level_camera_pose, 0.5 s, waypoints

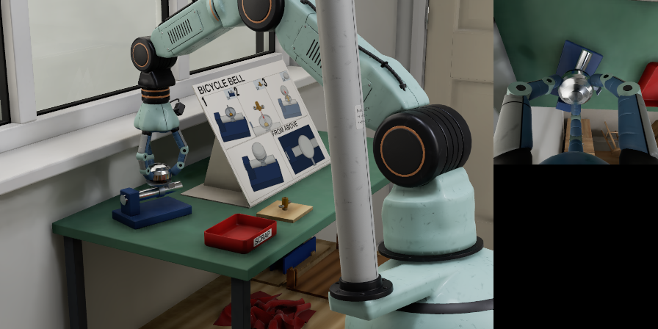R -194 507 1699, 0 100 0, 53 1 -85, 51, tips 0 -33 146, 29 16 146, -29 17 146. Camera 612, 0 28 96, 100 1 0
R452627675500600500553501415051t500500500i500500500m500500500

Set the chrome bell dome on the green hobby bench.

R453616673500600501547501412037t500515495i481489493m519489493
